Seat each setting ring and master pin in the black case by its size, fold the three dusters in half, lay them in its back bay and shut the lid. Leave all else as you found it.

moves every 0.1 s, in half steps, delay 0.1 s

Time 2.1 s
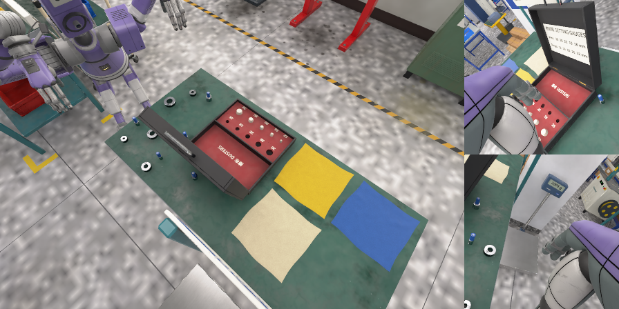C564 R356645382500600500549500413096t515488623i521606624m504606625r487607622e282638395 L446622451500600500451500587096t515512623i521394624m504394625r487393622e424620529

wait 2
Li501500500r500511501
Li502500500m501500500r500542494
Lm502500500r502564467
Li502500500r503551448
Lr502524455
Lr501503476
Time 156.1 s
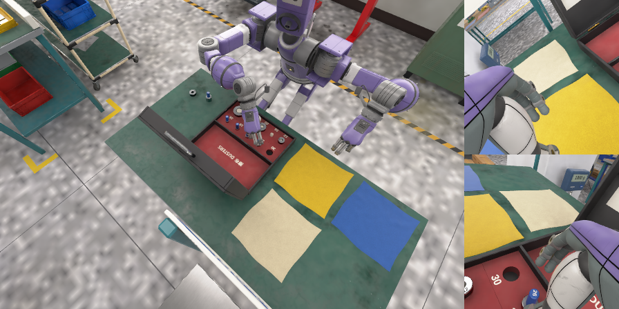C564 R529702377532595495494496400052t515513624i523580626m507580625r490540566e474669467 L601681351500600500566501575040t515481624i524426625m507426625r490460566e669673405

R446472552501500506500e465480555
R439494559501502506500e460498564
R436502564501502508500e461504568
R434504564503500508500e465504569
R436504564503500508500e471502568
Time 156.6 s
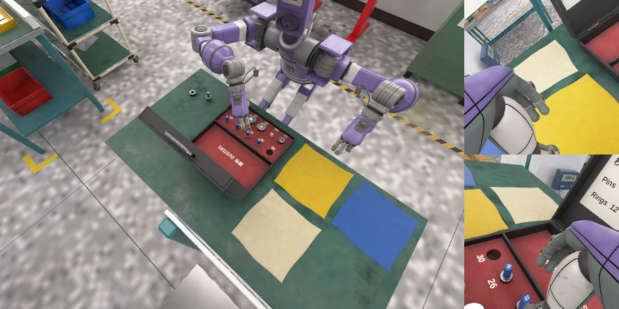C564 R513696393525597495493496400052t515513624i523580626m507580625r490540566e463665485 L601681351500600500566500575040t515481624i524426625m507426625r490460566e669673405

R436502564503502508500e475500569
R438504562503502508500e478506571
R438504562501500506500e482506572
R436504562501500508500e485508576
R436504564503502508500e490508571
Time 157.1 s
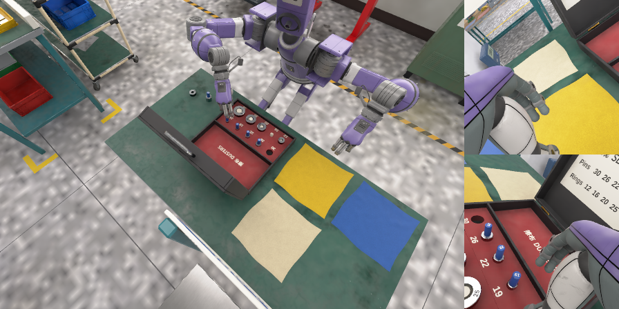C564 R497696408520598496492497400052t515513624i523580626m507580625r490540566e458666501 L601681351500600500566500575040t515481624i524426625m507426625r490460566e669673405

R438504562503502508500e494506570
R436504564503500508500e497506576
R436502562501500508500e502506569
R438502562501502508500e505506566
R438504564503502508500
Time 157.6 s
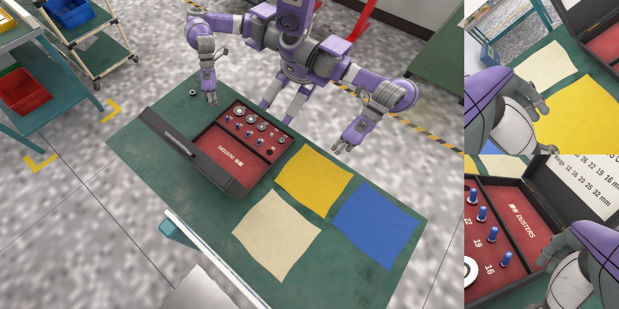C564 R479697425512599497492498400052t515513624i523580626m507580625r490540566e457668522 L601681351499600500566501575040t515481624i524426625m507426625r490460566e669673405

R438506562503500506500
R436506562501500506500
R436502562501502508500
R436504564503502508500
R441504559503502508500
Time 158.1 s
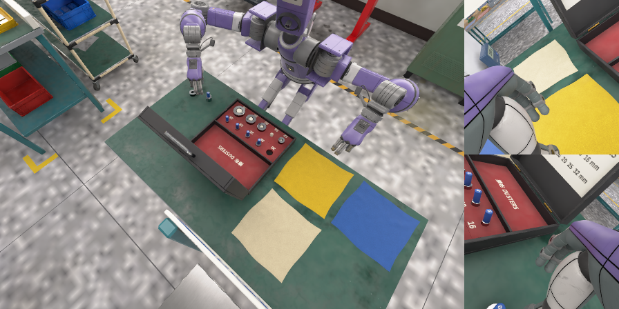C564 R461698443506600498490499400052t515513624i523580626m507580625r490540566e460671539 L601681351500600500566500575040t515481624i524426625m507426625r490460566e669672405

R446502552501502508500
R459502542
R469502530503500504500
R481502518
R491500508
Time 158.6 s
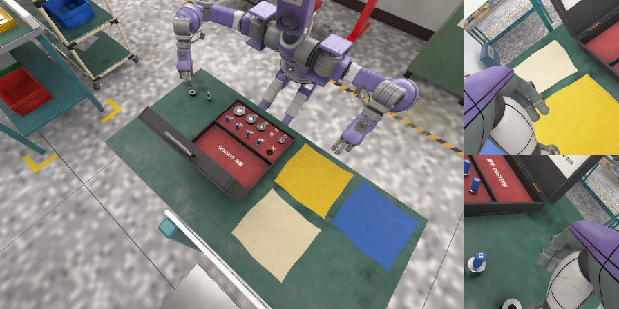C564 R448699456500600500490500401052t515513624i523580626m507580625r490540566e463672549 L601681351500600500566501575040t515481624i524426625m507426625r490460566e669672405

hold
hold
hold
R502510500
R502522502
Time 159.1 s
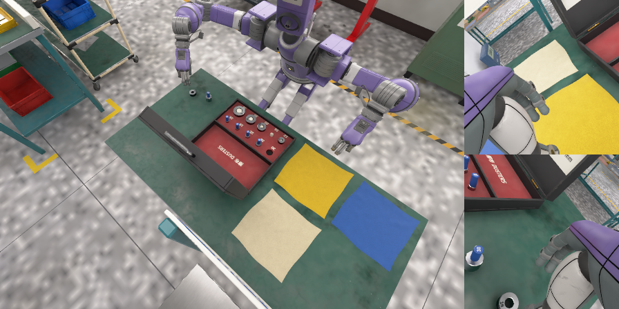C564 R447700457500600500490500401052t515513624i523580626m507580625r490540566e464672550 L601681351500600500566501575040t515481624i524426625m507426625r490460566e669672405

R500534502
R500542502
R502548502498502500500
R502552502
R500554500
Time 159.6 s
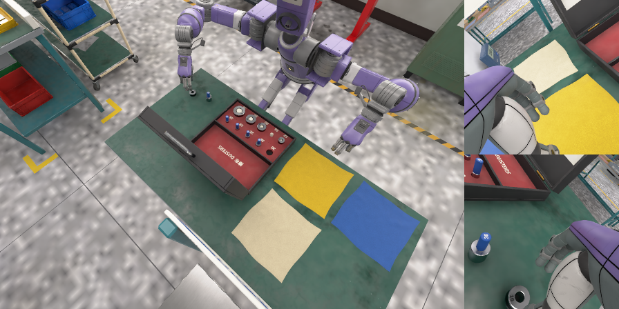C564 R448710457500600500489500401052t515513624i523580626m507580625r490540566e465674552 L601681351500600500566501575040t515481624i524426625m507426625r490460566e669672405

R500554500
R500546500
R500540500
R500530500
R500520500
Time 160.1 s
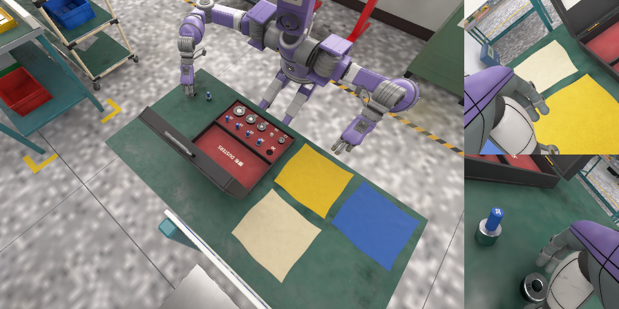C564 R448723457500600499489499401052t515513624i523580626m507580625r490540566e466677553 L601681351500600500566501575040t515481624i524426625m507426625r490460566e669672405

R500512500
hold
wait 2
Rt500507500i500495500m500494500
Rt500512500i500489500m500489500
Rt500512500i500488500m500488500
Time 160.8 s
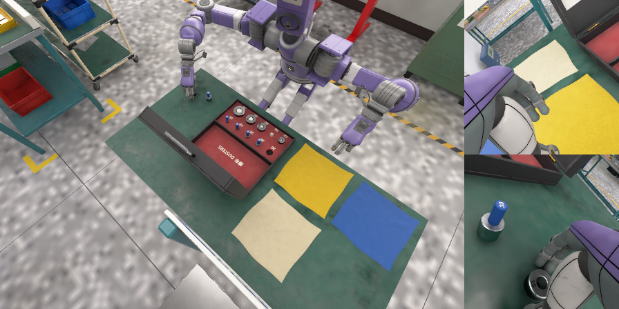C564 R448725457500600499489499401050t515514624i523580626m507579625r490540566e466677553 L601681351500600500566501575040t515481624i524426625m507426625r490460566e669672405

Rt501501500i500498500m500499500
Rt501506499i500497499m500497499r500500499
R500500500t501513497i500495498m499494497r500500497
Rt501518496i499491498m499491497
Rr500500497
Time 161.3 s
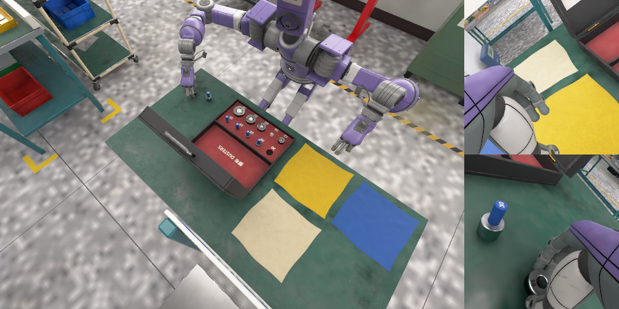C564 R448725457500600499489499401029t515525624i524569625m506570625r490541563e466677553 L601681351500600500566500575040t515481624i524426625m507426625r490460566e669672405

Rm500491498r500500497
Ri499492498
Rr500500497
hold
Rr500501497
hold
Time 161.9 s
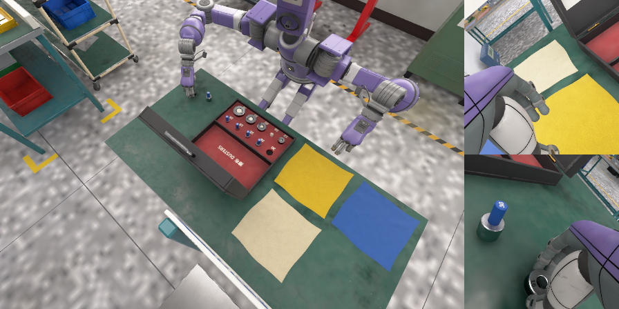C564 R448725457500600499489499401029t515525624i523569625m506569625r490541559e466677553 L601681351500600500566501575040t515481624i524426625m507426625r490460566e669672405

hold
R500482500i499493499r500501499
R500462500
R500444500
R500432500r499501499
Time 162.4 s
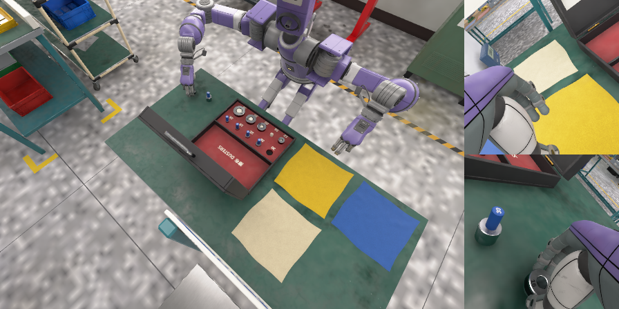C564 R448720457500600499489499401029t515525624i523569625m506569625r490542557e466676553 L601681351500600500566500575040t515481624i524426625m507426625r490460566e669672405

R502418498e492480489
R509414492e489478482
R532432476e487482472
R554458462502498500500e482486467
R567476452502496500500
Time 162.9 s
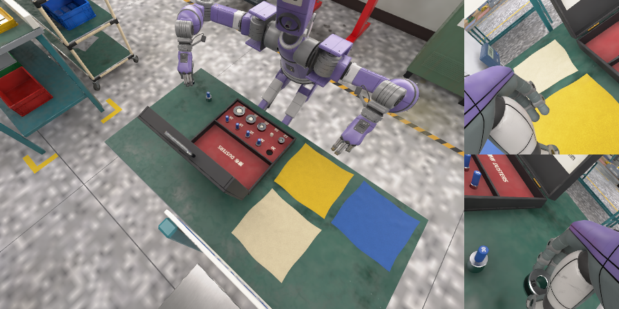C564 R451701455500600499489499401029t515525624i523569625m506569625r489543556e464672550 L601681351500600500566500575040t515481624i524426625m507426625r490460566e669673405

R572494449
R574500447500498498500
R574502447498496498500
R576500446
R574500449500498500500e487480435
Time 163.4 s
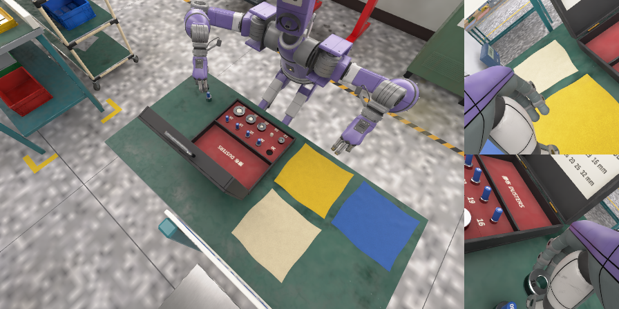C564 R470699441500600500492500400029t515525624i523569625m506569625r489543556e459670536 L601681351500600500566501575040t515481624i524426625m507426625r490460566e669673405

R574500449500496500500
R574500447
R574500447500498500500
R574498449500498500500
R574498449500496500500
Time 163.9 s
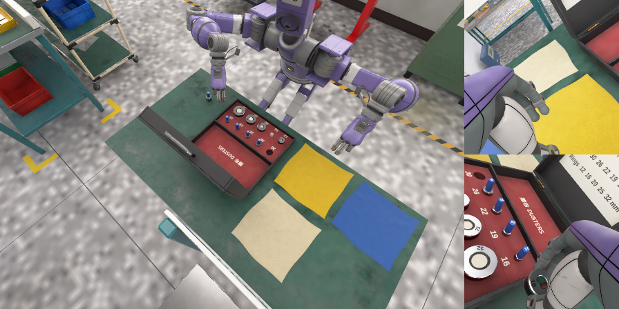C564 R490699427500600500494500400029t515525624i523569625m506569625r489543556e457666516 L601681351500600500566500575040t515481624i524426625m507426625r490460566e669673405

R574500447e512482417
R576500446e519480413
R574500447498498500500e524484417
R572500449500496500500e529488420
R574500449500496500500e535488419
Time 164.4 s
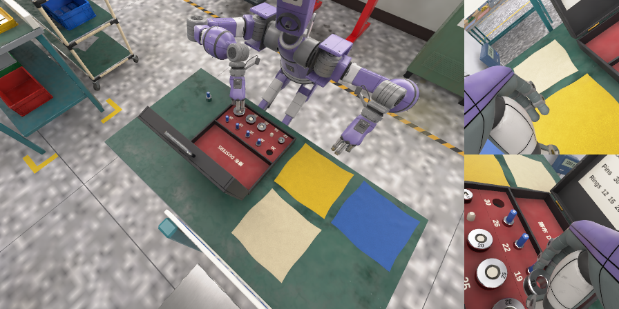C564 R511699412500600500496500400029t515525624i523569625m506569625r489543556e461661492 L601681351500600500566500575040t515481624i524426625m507426625r490460566e669672405

R576500448e539488422
R574500449498496498500e546490425
R574500447e549494429
R570500449500498500500e553494432
R565500454500498500500e551490442
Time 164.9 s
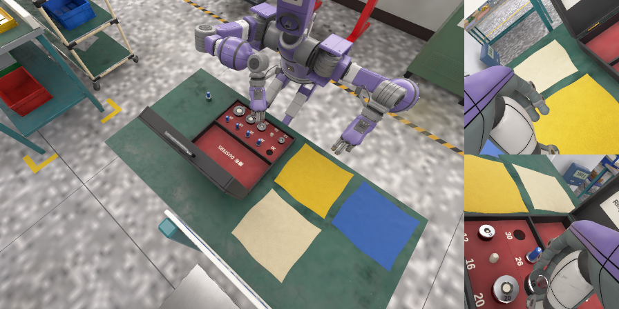C564 R533699396500600501500501400029t515525624i523569625m506569625r489543556e476658467 L601681351500600500566500575040t515481624i524426625m507426625r490460566e669673405

R556498462
R540498471498498500500
R529500481
R514500489
hold
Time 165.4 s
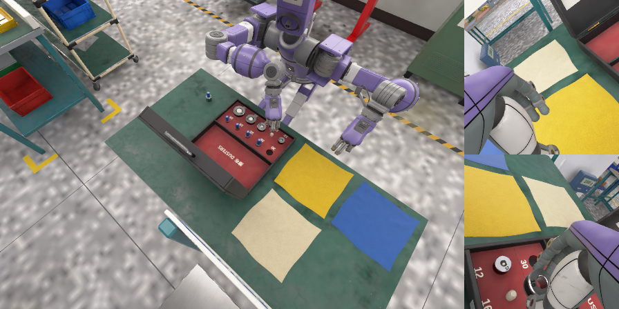C564 R545699388500600501501501400029t515525624i523569625m506569625r489543556e484657459 L601681351500600500566500575040t515481624i524426625m507426625r490460566e669672405

hold
hold
R502524500
R506550501
R506562501500500498500
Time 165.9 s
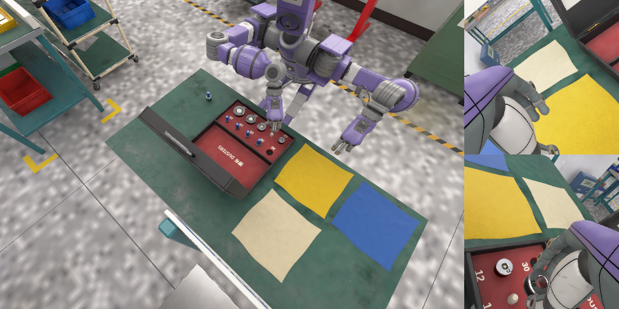C564 R545701388500600500501500400029t515525624i523569625m506569625r489543556e485658458 L601681351500600500566501575040t515481624i524426625m507426625r490460566e669672405

R502556500
R500534500
hold
hold
hold
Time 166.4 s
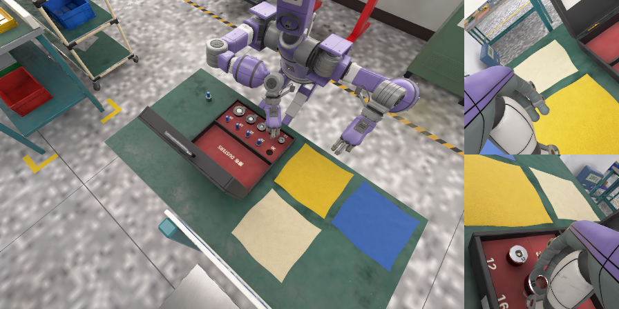C564 R546713388501600500501500400029t515525624i523569625m506569625r489543556e484665457 L601681351500600500566501575040t515481624i524426625m507426625r490460566e669672405

R498502500
R498504500500500502500
R500506500
R500506500
R500508500
R500508500e500498500
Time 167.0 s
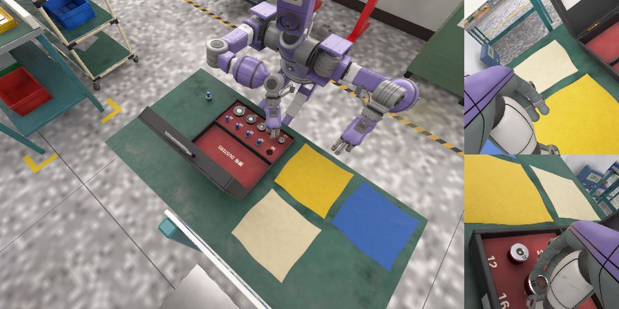C564 R546714388500600500501500400029t515525624i523569625m506569625r489543556e484666457 L601681351500600500566500575040t515481624i524426625m507426625r490460566e669672405

R500508500
R500506500
R500506500
R500508500
R500508500
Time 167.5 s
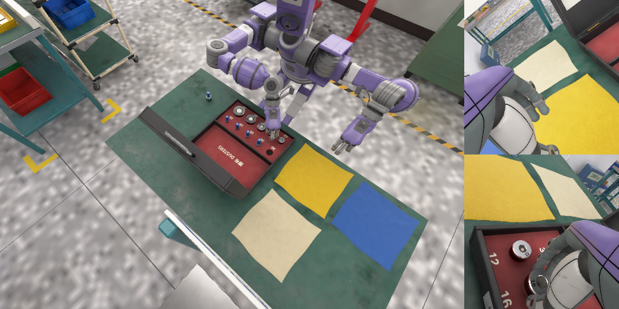C564 R546716388500600500501500400029t515525624i523569625m506569625r489543556e484666457 L601681351500600500566501575040t515481624i524426625m507426625r490460566e669672405

R500506500
R500506500
R500506500
R500508500
R500508500
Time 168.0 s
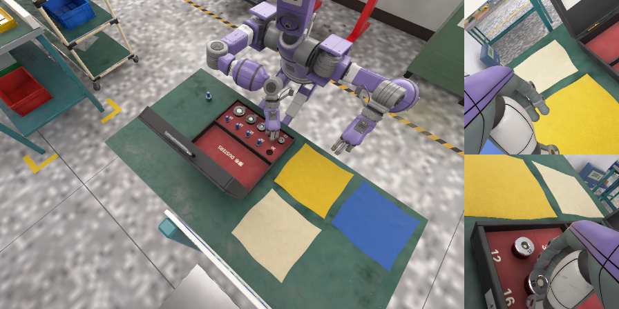C564 R546718388500600500501500400029t515525624i523569625m506569625r489543556e484667457 L601681351500600500566501575040t515481624i524426625m507426625r490460566e669672405

R500500500
hold
R500500500
hold
hold
hold
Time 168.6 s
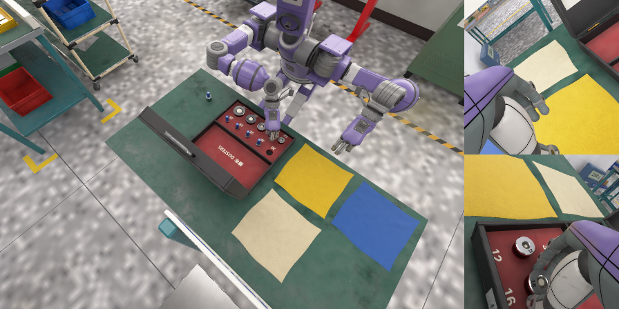C564 R546718388500600500501500400029t515524624i523569625m506569625r489543556e484668457 L601681351500600500566500575040t515481624i524426625m507426625r490460566e669672405

Rt501515496i499493498
Rt500507499i499497499m500496499
Rt500499500i500501500m500500501
Rm500501500
Rt500499500i500502500m500502500
Rt500498500i500502500m500502499
Rt500497500i500503500m500503500
Rt500494500i500505500m500505500r500498504
Rt500496500r501497506
Ri500503500r501497507
Rr500499506
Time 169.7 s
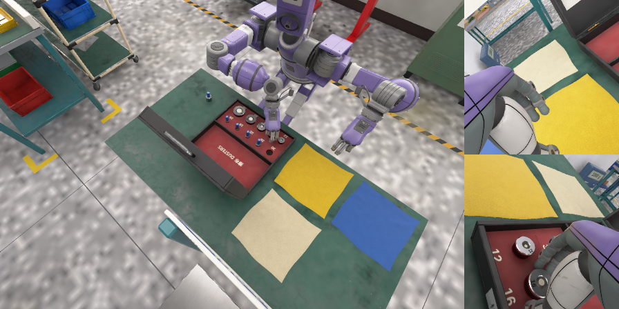C564 R546718388500600500501500400042t515518624i523575625m506576626r490541560e484668457 L601681351500600500566501575040t515481624i524426625m507426625r490460566e669672405

Rr500500504
hold
R500490500r500500501
R500472500r500500501
R500452500
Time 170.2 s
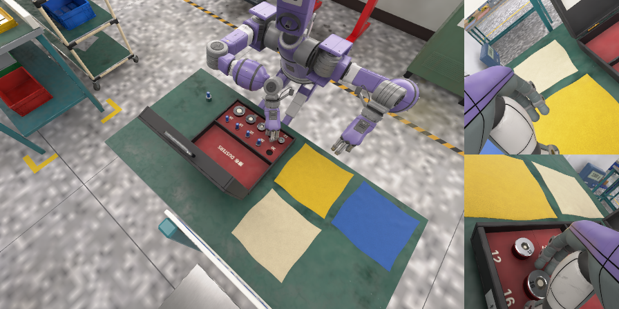C564 R546716388500600500501500400043t515518624i523576625m506576626r490540566e484666457 L601681351500600500566500575040t515481624i524426625m507426625r490460566e669672405

R500436500
R489430508
R477426520500498500500e482458527
R457444534e467466542
R439472547
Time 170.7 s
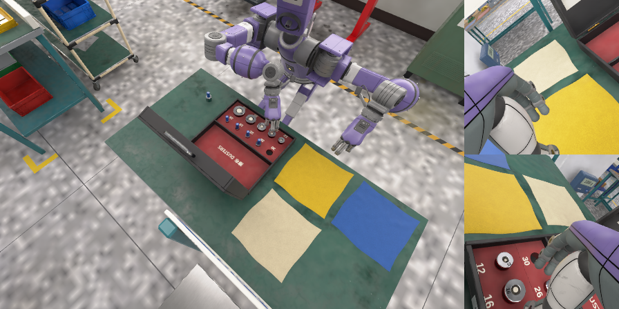C564 R542699391500600500502500400043t515518624i523576625m506576626r490540566e483659460 L601681351499600500566501575040t515481624i524426625m507426625r490460566e669672405

R428494555500498500500
R425500558
R428502555
R428502555e455510579
R426502555502498502500e458506586
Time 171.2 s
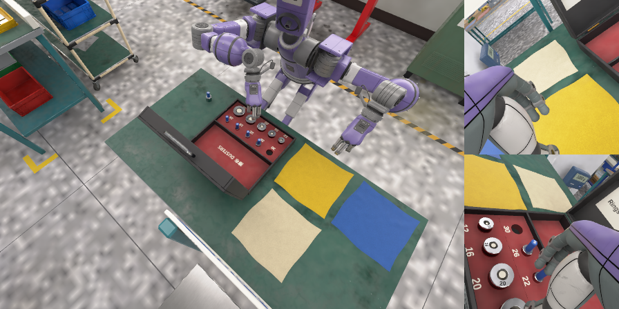C564 R521697407500600499502499400043t515518624i523576625m506576626r490540566e465660483 L601681351499600500566501575040t515481624i524426625m507426625r490460566e669672405

R428500555
R428500555502498500500
R426500555
R426502555500498500500
R427502557
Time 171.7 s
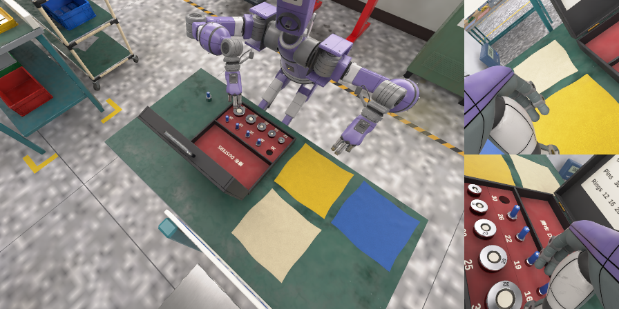C564 R503698421500600500504500400043t515518624i523576625m506576626r490540566e458664502 L601681351499600500566501575040t515481624i524426625m507426625r490460566e669672405

R427500557e494512594
R427500557e501512589
R426500555500498500500e506512584
R426502555
R434502550502498500500
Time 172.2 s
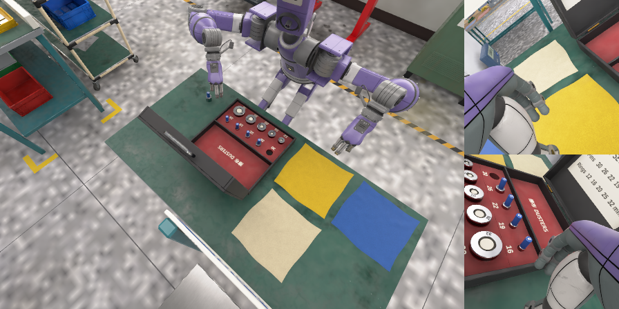C564 R481698438500600499506499400043t515518624i523576625m506576626r490540566e458669532 L601681351499600500566501575040t515481624i524426625m507426625r490460566e669672405

R441500545
R455500534
R466500526
R478500516
hold
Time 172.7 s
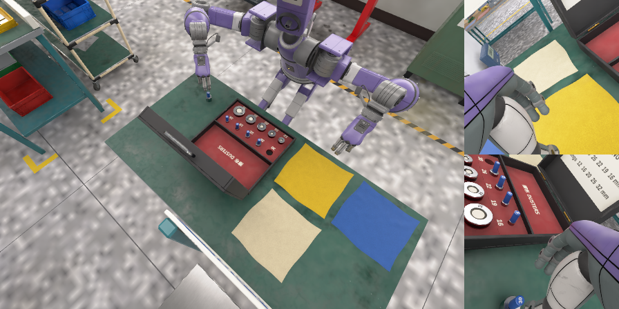C564 R470698447500600500506500400043t515518624i523576625m506576626r490540566e460671541 L601681351500600500566501575040t515481624i524426625m507426625r490460566e669672405

hold
R500502500t500501500m500499500
R500510500t500505500i500495500m500495500
R502520500
R502530500t500505500i500495500m500495500
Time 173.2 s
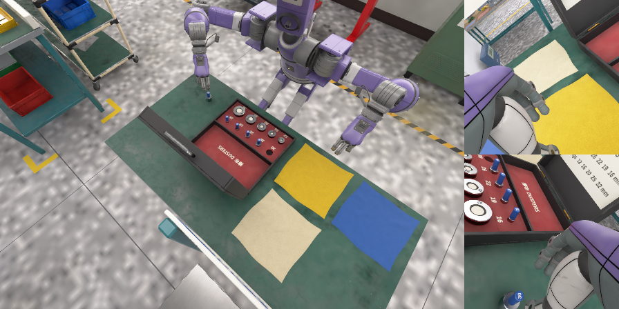C564 R469699447500600500506500400038t515520624i523574625m506573626r490540566e461671542 L601681351500600500566501575040t515481624i524426625m507426625r490460566e669672405

R500538500t500501500i500499500m500499500
R500546502t501507499i500497500m500496499r500500499
R502550502t500501500i500499500m500499500r500501500
R500544500t501507499i500496499m500496499r500500499
R500538500t500498500i501500500m500501500r500500501
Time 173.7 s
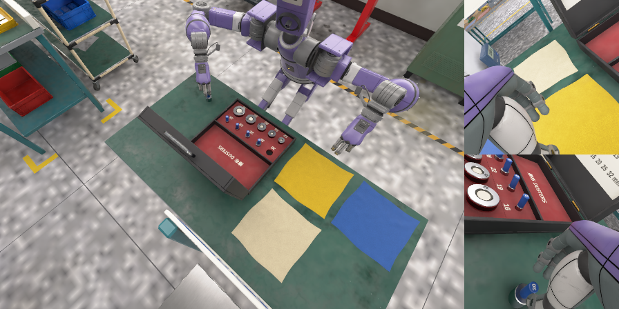C564 R470711447500600500506500400028t515526624i523569625m506569625r490541566e461674544 L601681351500600500566501575040t515481624i524426625m507426625r490460566e669672405

R500528500
R500520500i500501501
R500510500
hold
hold
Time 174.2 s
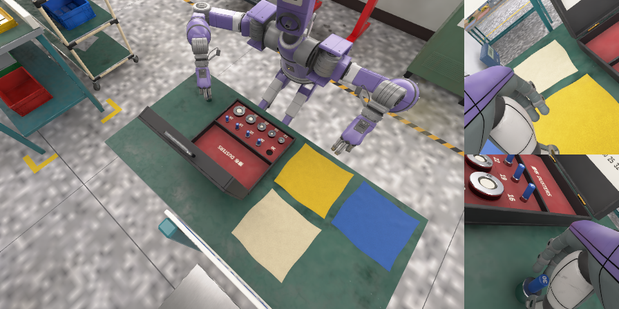C564 R470717447500600500506500400030t515524624i524569626m506570625r490540566e462676545 L601681351500600500566501575040t515481624i524426625m507426625r490460566e669672405

Rt500502500i500496499m500498500
Rt500504500i500493499m500496500
Rm500496500
Rt500503500i500496500m500496500
Rt500503500i500496500m500496500
Rm500496500
Rt500503500i500496500m500495500
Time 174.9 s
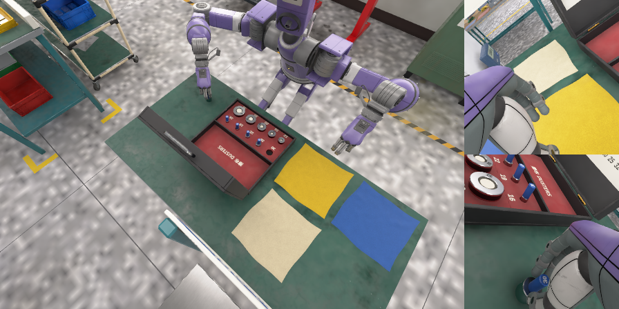C564 R470717447500600500506500400019t515529624i524561625m506564625r490540566e462676545 L601681351500600500566501575040t515481624i524426625m507426625r490460566e669672405

Rt500503500i500496500m500495500
Rt500503500i500496500m500495500
Rt500503500i500501500m500495500
Rt500503500m500495500
Rt500501500i499498500m500499500
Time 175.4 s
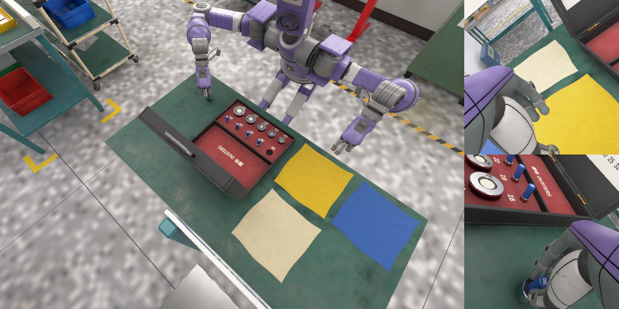C564 R470716447500600500506500400010t516533624i524558625m506557626r490540566e462676545 L601681351500600500566500575040t515481624i524426625m507426625r490460566e669672405

Rt500507498i499494499m500497498r500500498
Rt501512496i499492497m500495496r500500497
Rt500511497i499494498m500495497
Rt501511497i499494498m500495498r500500497
Rr500500497
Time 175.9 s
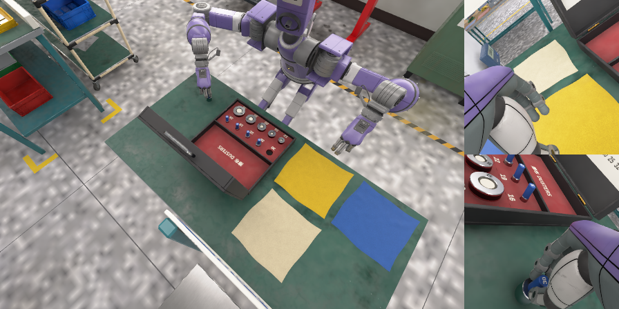C564 R470717447500600500506500400007t515534624i524556625m506556624r490540564e462676545 L601681351500600500566500575040t515481624i524426625m507426625r490460566e669672405

hold
Rr500500497
hold
Rr500501497
hold
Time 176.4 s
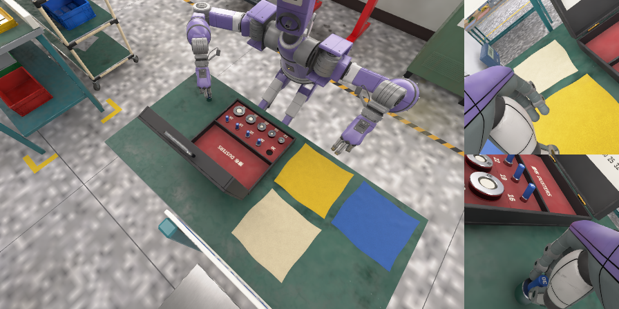C564 R470717447500600500506500400007t515534624i524556625m506556625r490540560e462676545 L601681351500600500566501575040t515481624i524426625m507426625r490460566e669672405

hold
R500482500r500501498
R500462500
R500442498t501512496i498493498m499494497e497478492
R501428496t501511497m499495498r500501499
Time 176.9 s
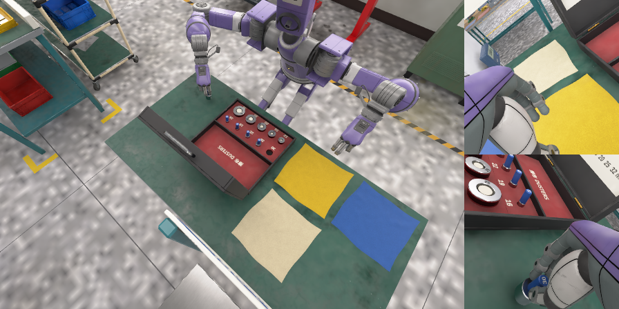C564 R470711447500600500506500400007t515534624i524556625m506556625r490542556e461675544 L601681351500600500566500575040t515481624i524426625m507426625r490460566e669672405

R512422488t501513496m500494497
R526428473500498500500t502514495i498492497m500494497
R542448452t502516494i498491496m500493496
R554476438500498500500
R561492431500496500500e487480415
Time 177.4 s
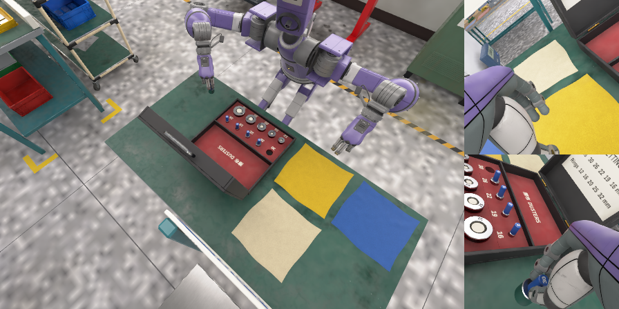C564 R477694439500600500507500400006t516535624i523556626m506555625r490543556e459669535 L601681351500600500566501575040t515481624i524426625m507426625r490460566e669672405

R563498428500496500500t501515495e493480412
R561500431e497484415
R563500430500498500500e501488415
R563500430500496500500e509486409
R563500430e514486414
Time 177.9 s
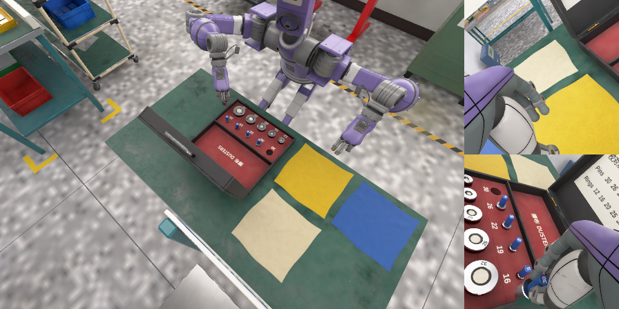C564 R494694420500600501510501401006t516535624i523556625m506555625r490543556e457665511 L601681351500600500566501575040t515481624i524426625m507426625r490460566e669672405

R563500430498496500500e518486418
R563498430
R563500430498498500500
R561500431498498500500
R563500430500496500500
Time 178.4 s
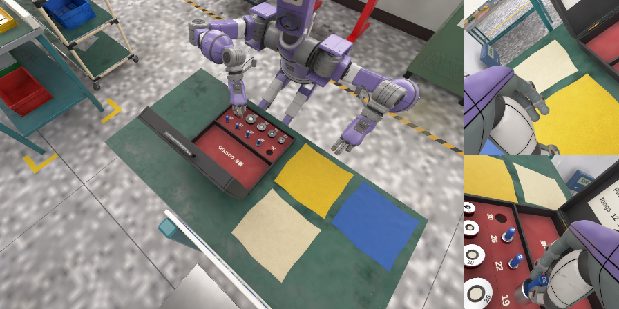C564 R512694399499600500513500401006t516535624i523556625m506555625r490543556e465661482 L601681351500600500566500575040t515481624i524426625m507426625r490460566e669672405

R563500430500496500500e546490423
R561500431e551490430
R561498431498498500500e553492434
R563500430498496500500e560492435
R561498431
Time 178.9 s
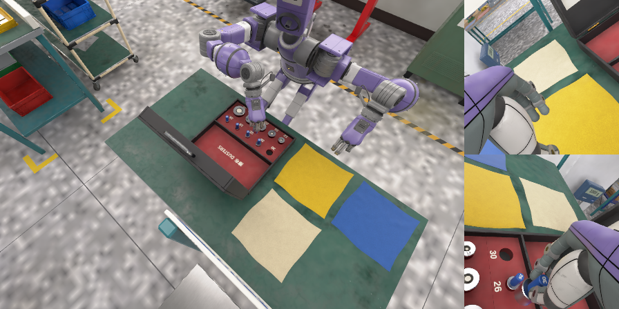C564 R530695380499600501516501401006t516535624i523556625m506555625r490543556e480659462 L601681351500600500566500575040t515481624i524426625m507426625r490460566e669672405

R559500431498498498500
R560508435498496498500e570494447
R541528454e547496467
R518544477e518510485
R505546491e503516493
